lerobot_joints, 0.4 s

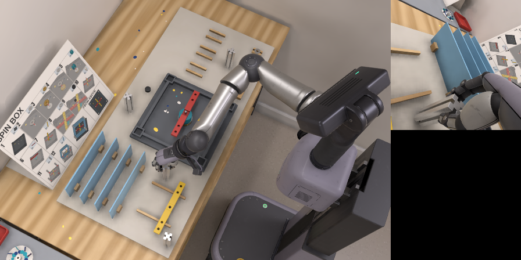R joints 83 23 80 106 -133 -59 66, 468 102 100, -1 2 -100, 86 51 0, 19, tips 13 22 105, 20 53 106, 6 53 105, -9 36 47. Torso joints 799. Base. Camera 227 587 1608, 13 -40 -91, -90 -43 6
{"j1.pos": 83.0, "j2.pos": 23.2, "j3.pos": 79.9, "j4.pos": 105.9, "j5.pos": -133.3, "j6.pos": -59.0, "j7.pos": 66.1, "grip.pos": 23, "thumb_x.pos": 12.6, "thumb_y.pos": 21.8, "thumb_z.pos": 104.6, "index_x.pos": 19.5, "index_y.pos": 53.0, "index_z.pos": 105.9, "middle_x.pos": 5.5, "middle_y.pos": 53.3, "middle_z.pos": 105.2, "ring_x.pos": -8.6, "ring_y.pos": 35.6, "ring_z.pos": 47.3, "t1.pos": 798.8, "forward.pos": 0.0, "left.pos": 0.0, "turn_left.pos": 0.0}

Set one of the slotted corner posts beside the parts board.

{"j1.pos": 84.7, "j2.pos": 23.4, "j3.pos": 80.8, "j4.pos": 106.8, "j5.pos": -131.1, "j6.pos": -60.1, "j7.pos": 65.6, "grip.pos": 37, "thumb_x.pos": 12.2, "thumb_y.pos": 14.9, "thumb_z.pos": 104.9, "index_x.pos": 19.6, "index_y.pos": 60.7, "index_z.pos": 106.0, "middle_x.pos": 5.8, "middle_y.pos": 60.5, "middle_z.pos": 105.5, "ring_x.pos": -8.5, "ring_y.pos": 35.2, "ring_z.pos": 47.6, "t1.pos": 798.8, "forward.pos": 0.1, "left.pos": -0.2, "turn_left.pos": 0.0}
